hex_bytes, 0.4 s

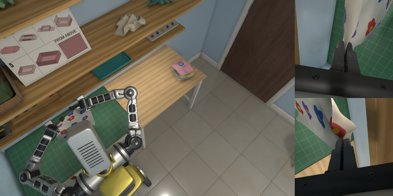R -483 1161 637, -35 82 46, -53 -58 62, 2. L -678 1201 470, -40 82 41, 53 57 -62, 3. Base. Camera 2303, -2 86 50, 100 3 0

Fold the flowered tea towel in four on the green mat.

80777687E82A7FA7F8FF17FC8858727E57F6809FFF800800800
